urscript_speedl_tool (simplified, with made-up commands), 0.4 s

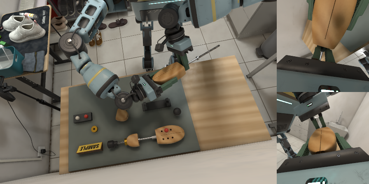R 60 604 295, 86 0 51, 45 -47 -76, 77. L 129 606 333, 32 79 -53, -39 62 68, 15. Base. Camera 787, -10 93 35, 99 10 0

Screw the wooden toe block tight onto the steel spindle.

right: speedl(in_tool([-0.001, 0.001, 0.000, 0.00, -0.01, 2.06]), a=5)
right: rq_move(99)
left: speedl(in_tool([0.000, 0.001, 0.000, 0.22, 0.00, 0.00]), a=5)
left: rq_move(255)
set_base([0.000, 0.000, 0.000])
